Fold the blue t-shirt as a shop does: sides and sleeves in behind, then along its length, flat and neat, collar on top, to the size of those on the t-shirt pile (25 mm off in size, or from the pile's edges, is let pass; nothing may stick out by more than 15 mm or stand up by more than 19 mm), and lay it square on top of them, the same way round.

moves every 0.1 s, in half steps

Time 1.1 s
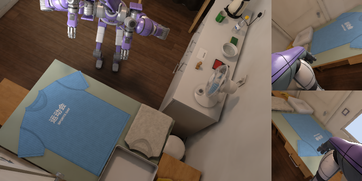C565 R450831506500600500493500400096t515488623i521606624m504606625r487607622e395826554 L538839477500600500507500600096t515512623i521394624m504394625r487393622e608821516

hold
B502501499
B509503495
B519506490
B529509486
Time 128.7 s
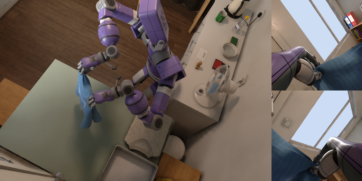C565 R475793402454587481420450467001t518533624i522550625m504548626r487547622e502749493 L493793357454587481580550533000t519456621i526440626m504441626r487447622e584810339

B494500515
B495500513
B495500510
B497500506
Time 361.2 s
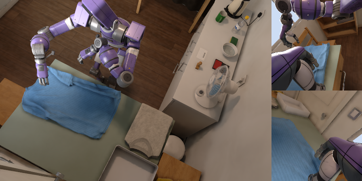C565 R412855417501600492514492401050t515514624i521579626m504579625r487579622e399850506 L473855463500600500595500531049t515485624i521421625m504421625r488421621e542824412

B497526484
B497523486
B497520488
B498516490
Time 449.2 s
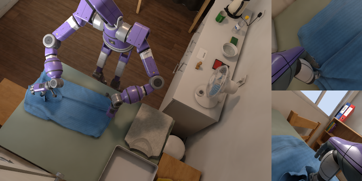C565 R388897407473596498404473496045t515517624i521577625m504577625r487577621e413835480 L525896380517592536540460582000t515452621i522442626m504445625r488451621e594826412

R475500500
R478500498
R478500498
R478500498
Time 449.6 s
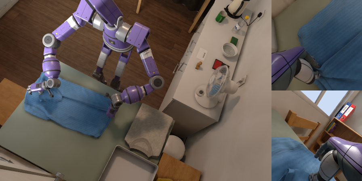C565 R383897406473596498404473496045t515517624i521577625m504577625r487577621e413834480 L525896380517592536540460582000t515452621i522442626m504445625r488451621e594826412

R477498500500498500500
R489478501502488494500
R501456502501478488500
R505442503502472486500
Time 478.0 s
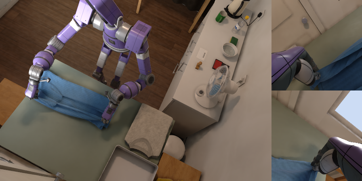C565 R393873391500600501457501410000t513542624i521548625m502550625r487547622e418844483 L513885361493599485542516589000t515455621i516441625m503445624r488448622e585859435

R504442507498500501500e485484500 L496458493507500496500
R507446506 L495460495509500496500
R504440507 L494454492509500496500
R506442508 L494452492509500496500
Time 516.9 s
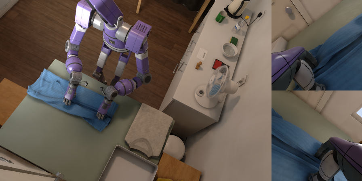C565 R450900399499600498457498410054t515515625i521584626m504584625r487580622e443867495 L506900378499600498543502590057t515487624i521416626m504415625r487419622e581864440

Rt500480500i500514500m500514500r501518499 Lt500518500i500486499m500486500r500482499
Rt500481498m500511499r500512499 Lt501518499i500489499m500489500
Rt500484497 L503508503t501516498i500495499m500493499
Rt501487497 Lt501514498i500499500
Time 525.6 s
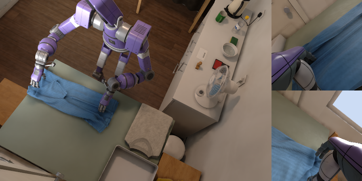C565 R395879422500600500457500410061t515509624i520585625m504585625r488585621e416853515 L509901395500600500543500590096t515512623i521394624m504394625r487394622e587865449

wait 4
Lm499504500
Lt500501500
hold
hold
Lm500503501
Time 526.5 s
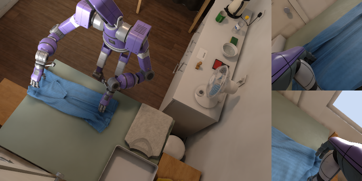C565 R395879422500600500457500410061t515509624i520585625m504585625r488585621e416853515 L509901395500600500543500590096t515513623i521394624m504394625r487394622e587865449

hold
R500502500 L501498502
R498506501500502500500 L501488502
R497508503500504500500 L498470499
R497510503500506500500 L492454498m500499500
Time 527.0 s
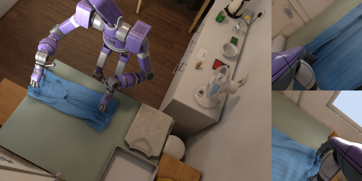C565 R395880422500600500456500410061t515509624i520585625m504585625r488585621e416853515 L509899396501600500543499590096t515513623i521394624m504397626r487394622e587865448

R497512503500506500500 L473454501t500499500i500504501m500498499r500505500
R495514505500506500500 L445470506t500490503i500508503m500501500r500508500
R493514504500506500500m500501500 L423482509t500498501i500505501m500500499r500501500
R493514504500506500500 L415486511t500494501i500504500m500504500r500503500e419510479
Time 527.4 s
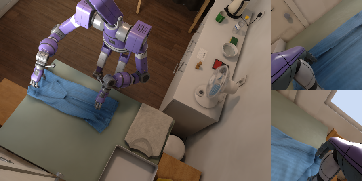C565 R394883423500600500452500412061t515509624i520585625m504585625r488585621e417854516 L499891397501600501543499590094t515507624i521400626m504397626r487399622e576867444

R494516507500508500500t500499500r500501500 L416486511t500496500i500503500m500509500r500504500
R496516507500508500500 L416486511498500501500i500504500m500505500r500504500
R494516507500508500500i501500500 L422490515i500504500m500504500r500504500
R492516506500508500500 L428500516t500499500m500504500r500505500e438498492
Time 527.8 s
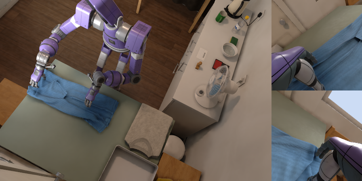C565 R393886424500600500447500415062t515508624i521585625m504585625r488586621e419855517 L482889399500600500543500590084t515503625i521405626m504403626r487402622e560868442

R494516507502508501500i500501500 L436506516t500495500i500503500e454488480
R495516505502508501500 L438510517t500500499i500503500m500505500r500504500e460482471
R495516505500506500500 L440508517502500501500t500498500i500504500m500504500r500504500e456486485
R495516505500506500500 L440510517t500498500e449492499
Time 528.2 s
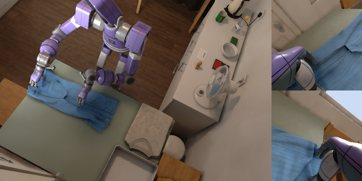C565 R391889425500600501443501418062t515508624i521586625m504585625r488586621e420857517 L468890402501600500543500590077t515501625i521409626m504409626r487408622e550865437

R495512505500506500500t500499500m500501500 L440508517t500497500i500503500m500503500r500503500
R497512505500506500500 L438510517
R497510503500506500500 L438508517t500498500i500503500m500503500r500503500
R497510503 L437508519t500498500e447486505
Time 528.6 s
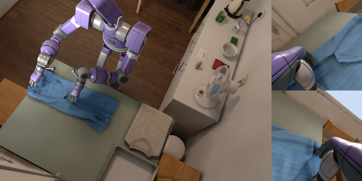C565 R391892426500600500439501421063t515508624i521586625m504586625r488586621e421858518 L455892406501600501543499590071t515498625i521412626m504412626r487411622e538864439

R497506503500502500500 L453506513t500498500e464484497
R498502501500502500500 L478504507t500498500e483490495
Lt500498500
L502500501t500498500
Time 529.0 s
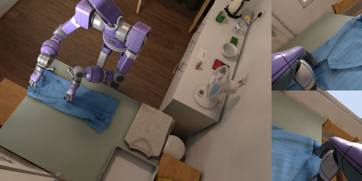C565 R390893427501600500438501422063t515508624i521586625m504586625r488586621e421858518 L449893408501600500543499590068t515496625i521413626m504413626r487413622e533862439

R500500500 Lt500497500
Lt500498500i500502500m500501500
R500504500 L500502500t500501500i500501500
R500516500 L500514500502500499500t500496500i500502500m500502500
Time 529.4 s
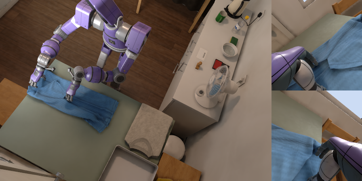C565 R390893427501600500438501422063t515508624i521586625m504586625r488586621e421858518 L449893408500600501543499590065t515494625i521414626m504414626r487413622e533862439

R499528502 L500526500t500485499i500508500m500505499
R499532502 L501532498t500501500i501500500m500500499
R500530500 L500530500t500503500i500497500m500498500
R501524498 L500524500
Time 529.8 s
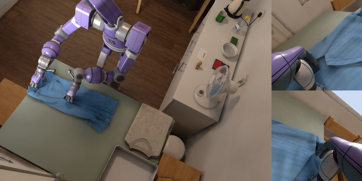C565 R390899427501600501438501422063t515508624i521586625m504586625r488586621e423859518 L449899408501600501543498590062t515491625i521415626m504414625r487413622e534862440

R500518500 L500516500
R500510500 L500510500
R500506500t500498500i500503500m500502500r500503500 L500508500t500503500i500498500m500498500r500498500
R500506500t500497500m500503500 Lt500504499i500497500m500497500
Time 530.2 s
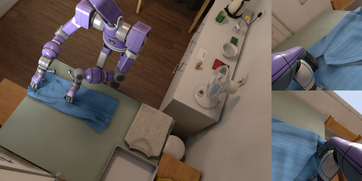C565 R390901427501600500438501422065t515507624i521587625m504587625r488587621e424859518 L449901408501600501543499590064t515492625i521414626m504414625r487412622e534863441

Rm500503500 Lm500496500
Rt500497500m500503500 Lt500504499
Rt500495500i500502500m500504500r500502500 L502506501t500506499i501495499m500495500r500498500
R501506502t500494500m500505500 L503506503t500506500i501494499m500494500
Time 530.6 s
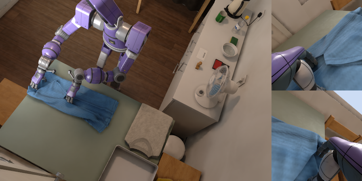C565 R390901427501600500438501422068t515506625i521589625m504590625r487590621e423859518 L449901408501600501543499590070t515496624i521411625m504412625r487410622e534863441

R503506505500498500500t501493499i500502500r500502500 L503506503
R502506507t501491499i500503500m500506500r500503500 L503506505t500507500i500494499m500492500r500497500
R502506507500498500500t501491499r500503500 L503504505t500505500i500496500m500493501
R502504507500498500500t500489499i500504500m500506500r500504500 L503504505t500508500i500494500m500490501r500495500
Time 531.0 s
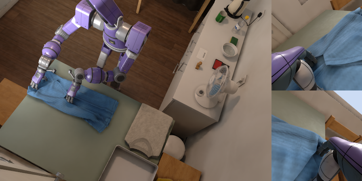C565 R390901428500600500439501421079t516500624i521592625m504594625r487593621e423859519 L449901409501600501543499590080t515501624i521404625m504407625r487407622e534863441

R502504507 L503506505t500506500i500499501r500498500
R503504505500498500500t500491499i500505500m500507500r500504500 L503506505t500508499i500498501m500489500r500495500
R503504505i500505500 L503506503t500507499m501489500r500496500
R503504505501498498500t500493499i500507499m500507500r500505500 L503506503t500507499i500498500m501488499r500495500
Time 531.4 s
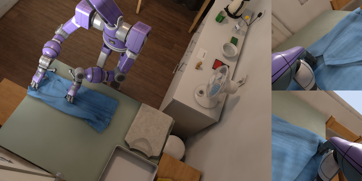C565 R391901429500600500440500420092t516492623i521598625m504600625r487597622e423859521 L450901410500600501543499590091t515508624i521402626m504402625r487403622e535864442

R503504505501498498500t499495499m500506500 L503506503t500506499i500497500m501488499r500496500
R503504505500498500500t499495499i500506499m500507500r500505500 L503506505i500496500m500489499r500496500
R501504504500498500500i500502500m500506500 L503504505t501503498i500496499m500490499r500496500
R501504504t500498498i500501500m500507500r500504500 L503504503i500497499m500492499r500497500
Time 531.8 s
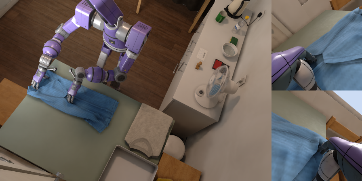C565 R392901430500600500441500419096t515486622i521605624m504605625r487602622e423859522 L450901411500600501543499590096t515513623i521397625m505393625r487398622e535864442

R501502504502496499500t500499499r500503500 L503504503t501503498i500496498m500492499r500496500
R500502506i500502500m500507500r500504500 L503504505t500503499i499494498m499496500
R500504506e492494508 L503504505t500500501i499494498m499498500
R503504505500498500500t500502501 L503502505t499498501m499501500
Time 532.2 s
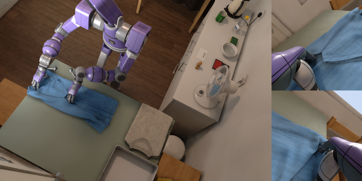C565 R392901431500600500443500418096t515486622i521605625m504610625r487607622e423858523 L451901412500600501543499590096t516515622i521392623m504385624r487394622e536865443

R503504505t501503501 L503502503t500497502m500504501
Rt501504501m499501499 Lt500497501i500501500m500506501
R499502502t501504501m500499500 Li501503501m500507501
Rt501505501m500498500 Lt499498501m500508502
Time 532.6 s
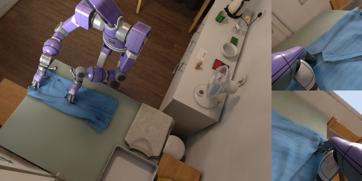C565 R392901431500600500443500418096t516489623i521604625m504611625r487607622e422858525 L451901412501600501543499590096t516513623i521395625m504389624r487394622e536865443

Rm500497500 Lm500507502
Rt500503500i500502499m500496500 Lm500507501
Rm500496500 Lt499498500i500497499m500507501
Rm500496501 Lm500507501
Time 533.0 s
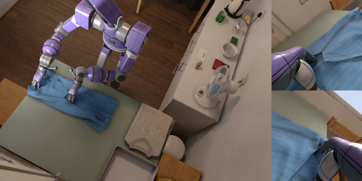C565 R392901431500600500443500418096t516491623i521603625m504608624r487607622e422858524 L451901412501600501543499590096t515511623i521396625m504392625r487394622e536865443

Li500496499
Ri500504499m500497501 Lm500506501
Rm500497501 Li500499500
Rm500497501 Li500501500
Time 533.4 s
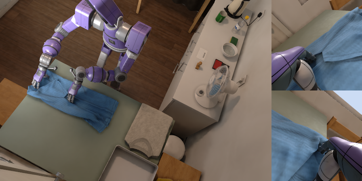C565 R392901431500600500443500418096t516491622i521606624m504607625r487607622e422858524 L451901412501600501543499590096t515511623i521393624m504393625r487394622e536865443

Ri500501500 Lt500498501m499506502
Rm500497501
Lt500497500
Rm500496500 Li500496499m500506501
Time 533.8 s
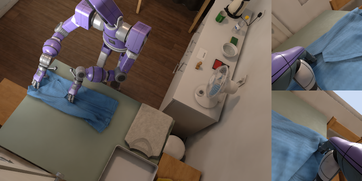C565 R392901431500600500443500418096t516491622i521605624m504607625r487607622e422858524 L451901412500600501543499590096t515510623i521398625m504394626r487394622e536865443

Ri500501500 Lt500498500i500495498
hold
Lt500499500i500497499
Rm500498501 Li500497499
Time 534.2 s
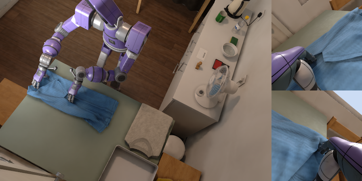C565 R392901431500600500443500418096t516491622i521606624m504606625r487607622e422858524 L451901412500600501543499590096t515509623i521396625m504394625r487394622e536865443

Rt499501501
Li500499500
Rm500498501 Lt500499501m500505501
Rt499501500
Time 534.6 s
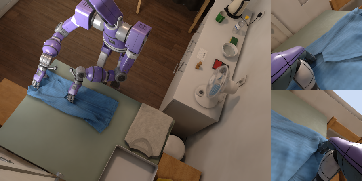C565 R392901431500600500443500418096t516492623i521606624m504606626r487607622e422858524 L451901412500600501543499590096t515509623i521395625m504394625r487394622e536865443

hold
Rm500499500 Lt500499500
hold
hold
Lt501500500m500504501
hold
hold
hold
Rm500499500
hold
hold
hold
Rm500500501
hold
hold
hold
Lm501504500
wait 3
Rm500500499 Lt499500500
Rt500501500 Lm500504501
R500500500 L499500502
